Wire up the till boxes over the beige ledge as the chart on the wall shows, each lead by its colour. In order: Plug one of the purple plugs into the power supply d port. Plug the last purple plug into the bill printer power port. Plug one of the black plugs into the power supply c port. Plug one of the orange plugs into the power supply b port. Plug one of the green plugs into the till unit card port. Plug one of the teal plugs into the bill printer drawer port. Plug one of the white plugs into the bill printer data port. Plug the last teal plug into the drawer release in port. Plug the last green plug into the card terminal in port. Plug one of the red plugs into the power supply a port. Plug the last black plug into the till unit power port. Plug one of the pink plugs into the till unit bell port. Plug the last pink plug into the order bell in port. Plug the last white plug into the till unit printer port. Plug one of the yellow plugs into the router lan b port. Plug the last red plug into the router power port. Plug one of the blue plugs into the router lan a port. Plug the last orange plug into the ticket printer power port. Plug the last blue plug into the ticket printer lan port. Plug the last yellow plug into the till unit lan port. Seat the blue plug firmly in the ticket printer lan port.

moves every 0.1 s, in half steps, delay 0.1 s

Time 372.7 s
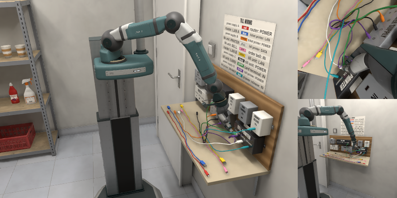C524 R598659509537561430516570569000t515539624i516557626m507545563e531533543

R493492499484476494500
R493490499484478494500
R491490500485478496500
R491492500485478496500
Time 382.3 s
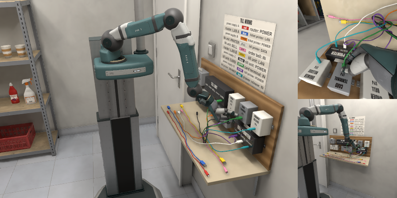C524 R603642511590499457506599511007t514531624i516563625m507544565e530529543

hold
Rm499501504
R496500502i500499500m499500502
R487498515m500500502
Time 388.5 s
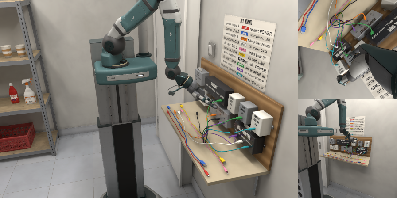C524 R570624504553530421559554560042t515507620i515586621m506543574e520501531

R477544453519526494500t501510486i501490486
R483542453518526492500t501511491i501490492
R488538453518526492500t501510497i501490498
R493538455518526492500t501511499i501491500
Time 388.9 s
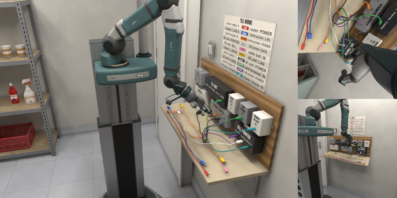C524 R566633495540538417571544555024t516519607i516574608m506543574e522507525

R498538457519524489500t500504498i501496498m500500499
R503538457519524489500t500498500i501496500m500501500
R507538457519524489500t500501500i500498499
R506542458519524489500t500505499i501489497m500500498
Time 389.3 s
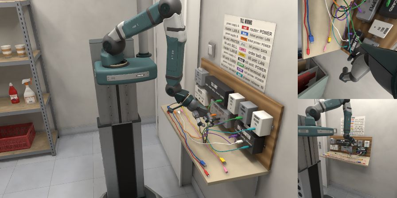C524 R566641486528547416584531545016t517524606i518567607m506544574e524515518

R504548461518524487500t500502500i500498500m500500501
R503556462520524487500t500503499i500498500m500500501
R501564462518524487500t501510497i501493498m500500498
R498574466518522487500t501501500i500499500m499500500
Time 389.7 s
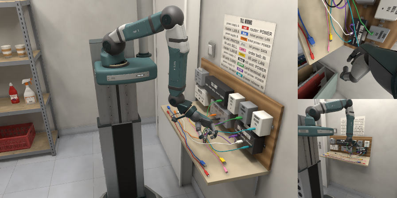C524 R566653477518557420593517533009t517529605i518562606m506544574e526525511

R493582470517522488500i499504502m500500501
R490588474515520489500t500496502
R489586476513518490500t500498501
R492576482511514491500
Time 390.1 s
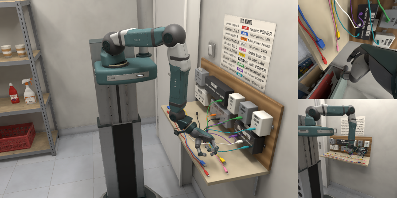C524 R564674470511566426598504518009t518530606i518564608m506544574e527546503

R492562486510512493500
R495536493
R499512498502502499500
hold
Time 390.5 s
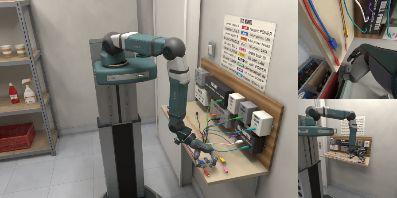C524 R563682468509570429599500512010t518529606i518564608m506544574e527554502

hold
R497514503
R495530504
R497532503499500498500
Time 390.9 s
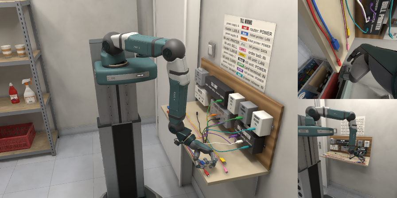C524 R563685468508570429599500512010t518529606i518564608m506544574e527556502

R499526503
R500522500
R500518500
hold
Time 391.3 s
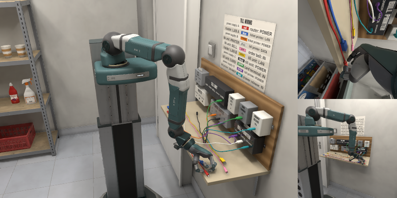C524 R563690468509569428599500512010t518529606i518564608m506544574e527562502

hold
hold
R500500500t500505501i501495500
hold
Rt500504500i500495500
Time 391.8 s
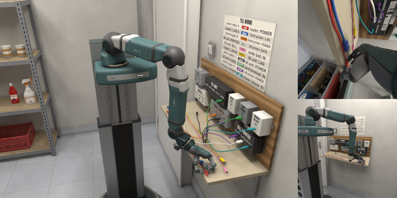C524 R563691469509569429599500512006t517532606i518562608m506544574e527563502

Ri500495500
Rt500501500i500495500
Rt500498500i500499500
Rt500499499i500499498m500500499
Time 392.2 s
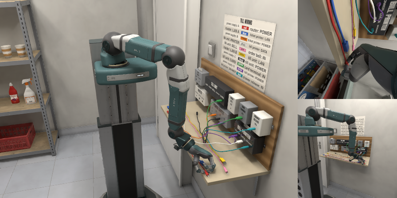C524 R563691469509569429599500512002t517534607i518558609m506544574e527563502

Rm500500497
Rt501502499i501497499
Rm500500497
Rm500500497
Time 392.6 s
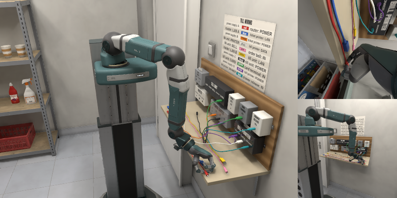C524 R563691469509569429599500512002t518533606i519557607m506544571e527563502

hold
R499502498507504501500m500500498
R499502498521512502500
R499502498529518502500
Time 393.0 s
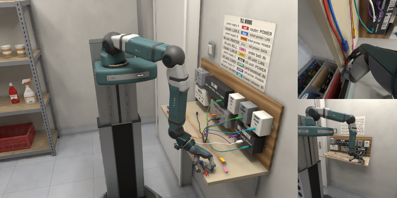C524 R563691469507572431600500510002t518534606i519557608m506544569e527563502

R499502498529520502500
R499502498529522500500
R497502499528524499500
R498502501522518499500
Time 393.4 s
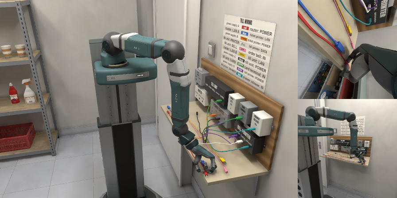C524 R562691469497586448600500494002t518534606i519557608m506544568e526557501

R500502500511510500500
hold
hold
hold
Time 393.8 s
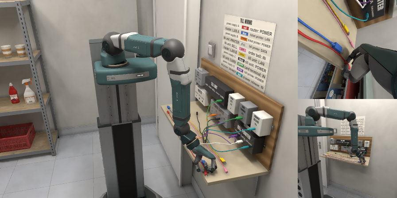C524 R562692469495589455599500488001t518534606i519557608m506544568e526556500

Rt499502499i500496499
Rt500507497i501492496
Rt501513494i502487493m500500498
R499498498t501515492i503486491m500500497
R497484499t502516492i503485491m500500497
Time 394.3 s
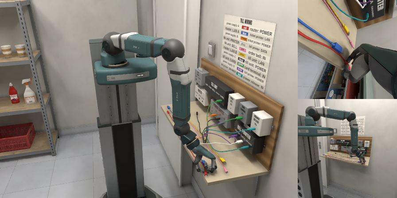C524 R562692469495589455599500488001t518534606i519556608m506544568e526556501

R501464502499498503500t502515492m500501497
R512440512497490508500t502511495i502488493
R520424526497482512500t501506497i502492495m500501498
R518422545496474515500t501507497
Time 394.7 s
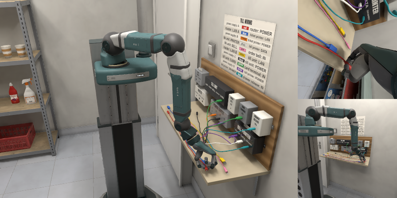C524 R564682471494589454600503493000t518535606i519556608m506545564e527543503

R508424562495470518500
R498428575495468518500t501509496i501490494
R492432580496470515500t501510495i501489493
R489434584496470515500t501512494i502487492
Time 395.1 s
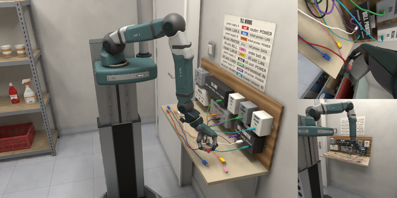C524 R565668483494586450598514512001t518535606i519556608m506545563e527530510

R487438584496468515500t501513493i503486491
R486446587495466513500t502515492i503485490
R489456588495466513500
R491466589495466513500
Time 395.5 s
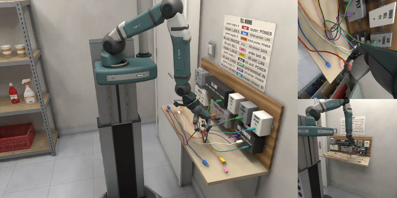C524 R562654501498583445591525534000t517535606i519556608m506545563e526514523

R493474588497466512500
R495482588496466511500
R497488587496466511500
R497492587495464509500
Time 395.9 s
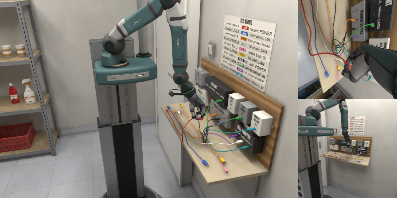C524 R560648521506581442575535557000t518535606i519556608m506545563e525506538

R497494587495464509500t502513494i503486491
R496496585495464509500t501512494i502487491
R498496584495464509500t502513494i503486491
R498496584495466509500t501509496i502489493
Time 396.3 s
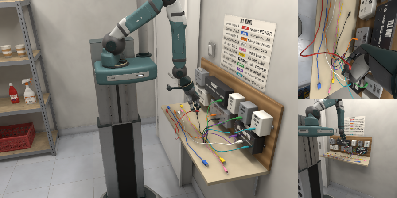C524 R560646539517579441554542573000t517535606i519556608m506545563e525504550

R501498585494466507500t501507497i501491494
R504502583494464507500
R508506582494464507500t501506498i499492495
R517514582494466507500t501507497
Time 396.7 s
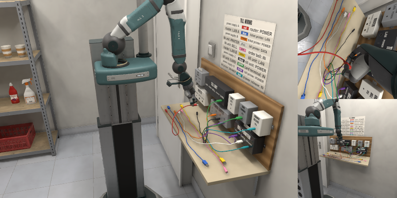C524 R561646554527578443534548581000t517535606i519556608m506545563e525503558

R523524582492466508500i502492495
R532536582492464508500t501509496i502490494
R542546580492466508500t502510495i503489492
R548558568491468509500t502512494i503488491
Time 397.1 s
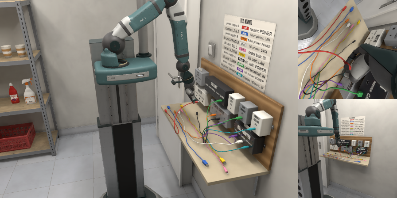C524 R567652573538577448506554584001t517535606i519556608m506545563e528512572

R548570553491470509500t502513493i503486490
R547578527492478508500t502515493i504485490
R545576504494486507500
R545548498495492504500
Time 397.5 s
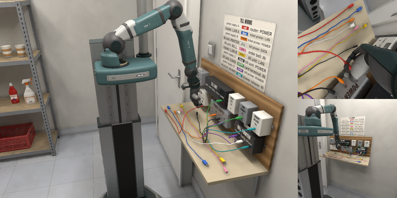C524 R577666582542576450488559580000t518535606i519556608m506545563e534525577

R541518504
R525504507t501513493i503486490
Rt501511494i503488491
Rt501510495i502489492
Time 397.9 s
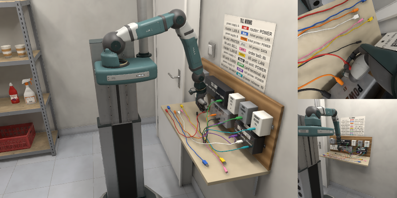C524 R585673582542576450484560578000t518535606i519556608m506545563e537534577

R500498500t501506498i502492495
hold
hold
hold
